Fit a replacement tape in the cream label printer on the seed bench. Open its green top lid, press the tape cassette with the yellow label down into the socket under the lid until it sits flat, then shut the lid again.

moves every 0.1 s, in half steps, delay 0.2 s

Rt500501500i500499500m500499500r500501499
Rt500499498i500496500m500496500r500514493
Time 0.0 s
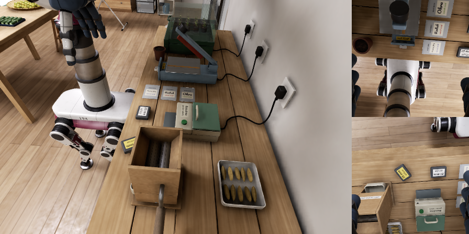C546 R445551370500600500508500600126t500425645i523574647m500574647r477574647e433457441 L492546469500600500492500400126t500576645i523426647m500426647r477426647e467480544

Ri500481505m500481505r500520489
Rt500501499i500479505m500479505r500519489
Rt500504501i500479504m500479504r500517489
Rt500506501i500478502m500478502r500512491
Rt500506501i500478500m500478500
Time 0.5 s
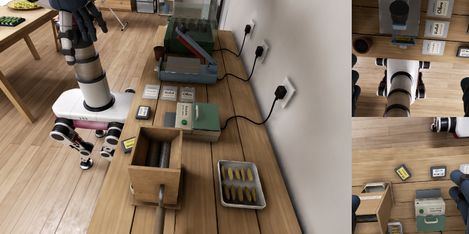C546 R445551370500600500508500600113t500426644i523556651m500556651r477593636e433457441 L492546469500600500492500400126t500576645i523426647m500426647r477426647e467480544

Rt500506501i500479499m500479499r500504497
Rt500508500i500479497m500479497
Rt500511500i500479496m500479496
Rt500513500i500480495m500480495
Rt500511500i500481493m500481493r500501499
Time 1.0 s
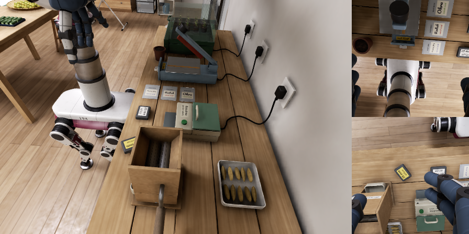C546 R445551370500600500508500600071t500435645i523523650m500523650r477603629e433457441 L492546469500600500492500400126t500576645i523426647m500426647r477426647e467480544

Ri500483493m500483493
Ri500488493m500488493
R513504502500506500500i500491494m500491494
R533512508502518499500i500494494m500494494
R563524514503532500500i500495494m500495494e530520501
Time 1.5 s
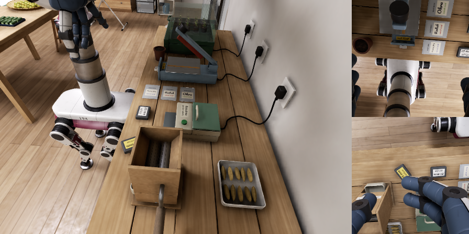C546 R445551370500600500509500600034t500447645i523498641m500498641r477602629e433457441 L492546469500600500492500400126t500576645i523426647m500426647r477426647e467480544

R588532519503546500500i500496495m500496495e537528500
R601536521504554499500i500497495m500497495e545536500
R605538523504556499500e542534493
R606540524504556499500e534526484
R603542524506556498500e539536487
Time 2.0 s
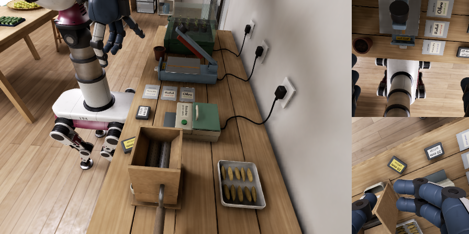C546 R465559375500600502545498589026t500447645i523491632m500491632r477602629e442464441 L492546469500600500492500400126t500576645i523426647m500426647r477426647e467480544

R602544523507554499500e541540486
R599548522506552500500e541544483
R595552521504550499500e545552488
R588556519503548500500e546560492
R585560519504546502500
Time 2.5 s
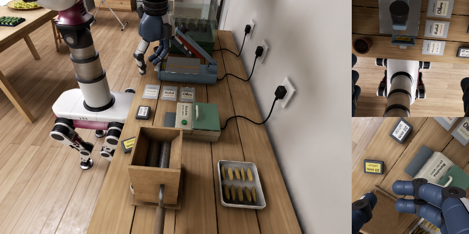C546 R493571381501600507582495556026t500447645i523490631m500490631r477602629e454475438 L492546469500600500492500400126t500576645i523426647m500426647r477426647e467480544

R581564517506542500500
R574566515504540499500
R570568513503538500500
R567570513503536500500
R564572513503534500500
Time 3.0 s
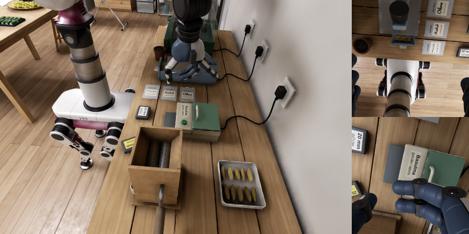C546 R514588386502599510598496519026t500447645i523490631m500490631r477602629e465493435 L492546469500600500492500400126t500576645i523426647m500426647r477426647e467480544

R555564511503528500500
R542552509503522500500
R525532505502514499500
R511514501
hold
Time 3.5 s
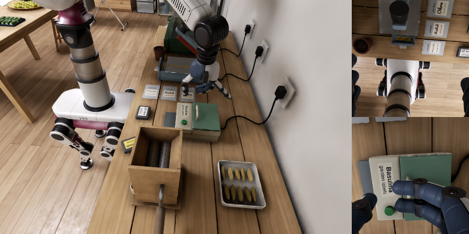C546 R528604390503599512600498493026t500447645i523490631m500490631r477602629e472512430 L492546469500600500492500400126t500576645i523426647m500426647r477426647e467480544

hold
hold
hold
R507518486495500504500
R513538473489500509500
R520552462486498512500
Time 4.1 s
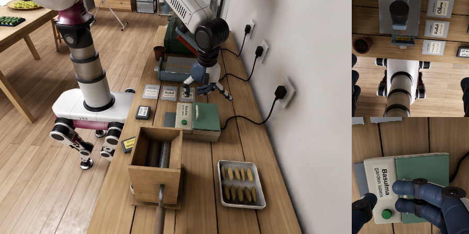C546 R530605389503599512600497492026t500447645i523490631m500490631r477602629e472514429 L492546469500600500492500400126t500576645i523426647m500426647r477426647e467480544

R521558460486498512500
R513558473489500512500
R504552486494500511500
R492538497498500510500
R483522499501500510500
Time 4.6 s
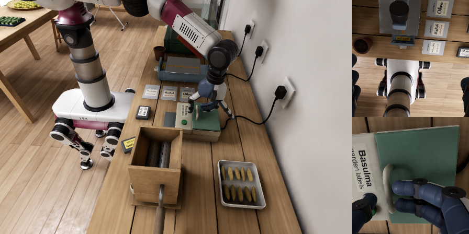C546 R533620381491600501599509492026t500447645i523490631m500490631r477602629e473533418 L492546469500600500492500400126t500576645i523426647m500426647r477426647e467480544

R480510501
R481504503500500497500
R488498505499500487500
R494496502499500477500
R497492500498500473500e506438540
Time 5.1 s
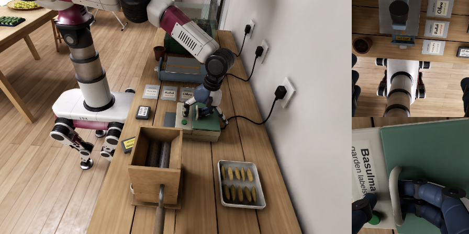C546 R529624381488599501599512492026t500447645i523490631m500490631r477602629e472538417 L492546469500600500492500400126t500576645i523426647m500426647r477426647e467480544

R496490498496500474500t500501499
R497492500497500476500t500503499i500498498m500497497
R499492498499500477500i500494495m500493494
R507492499501498492500t500503501i500492493m500491492
R514492498501498510500t500502502i500496495
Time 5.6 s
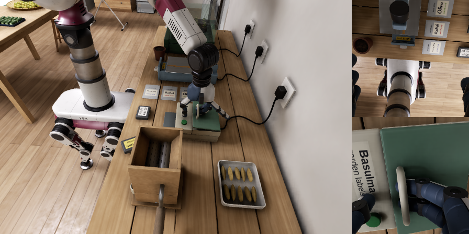C546 R528622381510599499599490492029t500446644i523492632m500492632r477602629e473523427 L492546469500600500492500400126t500576645i523426647m500426647r477426647e467480544

R511494498501500513500i500498498m500497497
Rt500500501i500502502m500502501
Ri500503504m500507506
Rt500500499i500503503m500510508
R501498502m500507506
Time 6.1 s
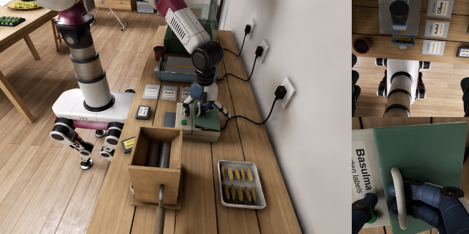C546 R530621381506600499600494493022t500448646i523488629m500487628r477602629e473524426 L492546469500600500492500400126t500576645i523426647m500426647r477426647e467480544

R506484500m500500501
R510466499m500497498
R524456497i500501500m500496497
R536456498500500497500
R543464497499500490500i500498499m500497497
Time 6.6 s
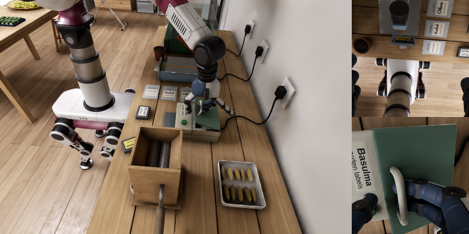C546 R532616381507600499600493493027t500448645i523491632m500492633r477602629e473523427 L492546469500600500492500400126t500576645i523426647m500426647r477426647e467480544

R550468496498500483500i500497498m500497496
R553474497499500480500i500497498m500496496
R554484495500500482500i500497498m500497496
R557492495498500483500m500497497
R557494495498500483500i500499499m500499499
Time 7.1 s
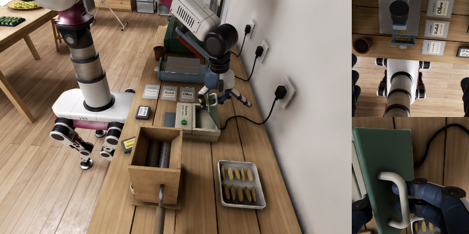C546 R545607380518598498598482493024t500448645i523490631m500490630r477602629e473522424 L492546469500600500492500400126t500576645i523426647m500426647r477426647e467480544

R550506496499500480500t500499500i500501500m500501502
R540510497499500480500i500502501m500504504
R521508497499500487500t500500501m500505506
Rt500501502i500502502m500505505
Rt500503502m500501501
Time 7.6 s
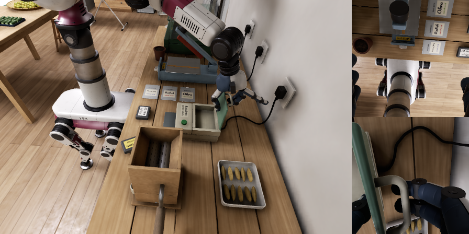C546 R558608379533594497594467493028t500445644i523490631m500491632r477602629e473528418 L492546469500600500492500400126t500576645i523426647m500426647r477426647e467480544

Rt500505502m500498498
Rt500506502m500497497
Rt500507500i500498498
R503504500t500509499i500518508m500518508r500483511
R503502500t500501499i500571512m500571512r500454518
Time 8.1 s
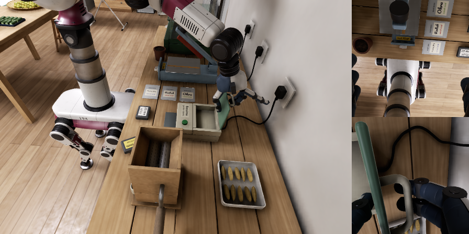C546 R558608378534594497594466493029t500445646i523492633m500492633r477602629e473528418 L492546469500600500492500400126t500576645i523426647m500426647r477426647e467480544

Rt500498499i500574509r500458515
R500496500t500495499i500540504m500541503
Ri500510498r500488500
R500498500i500497500
R500498500i500498500m500499500
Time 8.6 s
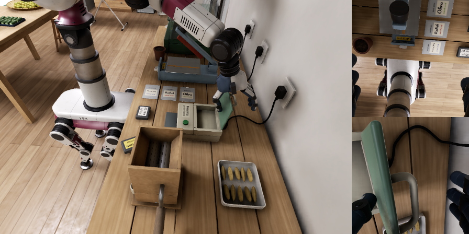C546 R558608379535594497594465493092t500446645i523557646m500555646r477558647e473528418 L492546469500600500492500400126t500576645i523426647m500426647r477426647e467480544

R500496500
hold
R500494500
R500488500
R500468500500500494500
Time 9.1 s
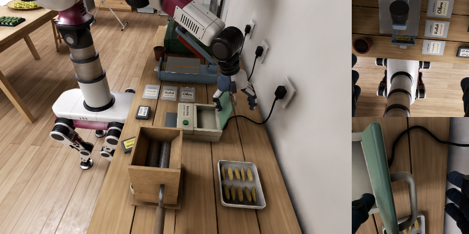C546 R558607379535594497594465493092t500445645i523555646m500554646r477554646e473527418 L492546469500600500492500400126t500576645i523426647m500426647r477426647e467480544

R497448500499500490500
R492430499498500489500e493424525
R482426497499498490500
R448446489499492498500
R412474481495486510500
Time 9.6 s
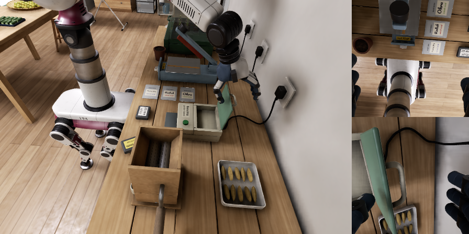C546 R557594378541591497591459494092t500445645i523555646m500554646r477554646e472516422 L492546469500600500492500400126t500576645i523426647m500426647r477426647e467480544

R391498475495484515500
R381516473494484518500
R381532473494482518500e483460493
R384540474494482518500
R384546474497482518500
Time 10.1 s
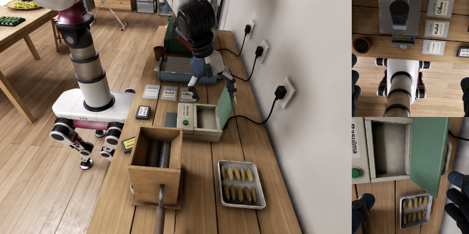C546 R532591373534594498594467507092t500445645i523555646m500554646r477554646e468498427 L492546469500600500492500400126t500576645i523426647m500426647r477426647e467480544

R386550472497482518500
R389552472497482518500
R390554474497484518500e498502464
R391558475497484518500e499508456
R394560476497482518500e499514453
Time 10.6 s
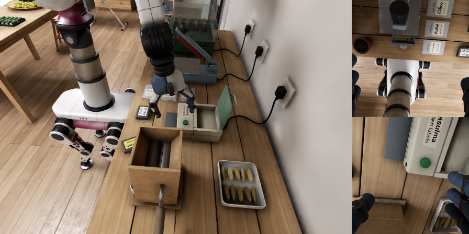C546 R501604366519598499595481525092t500445645i523555646m500554646r477554646e465493420 L492546469500600500492500400126t500576645i523426647m500426647r477426647e467480544

R395564477499482517500
R401568478499482517500
R420560482500484516500
R444546488501490510500
R471526494500494506500
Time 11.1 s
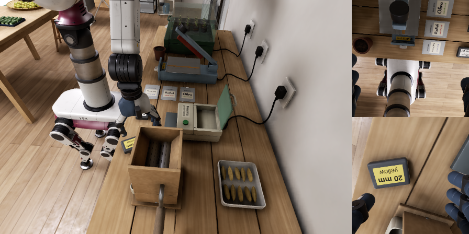C546 R472621359504600500591496540092t500445645i523555646m500554646r477554646e465497407 L492546469500600500492500400126t500576645i523426647m500426647r477426647e467480544

hold
R500500500
R500500500
hold
R499514498
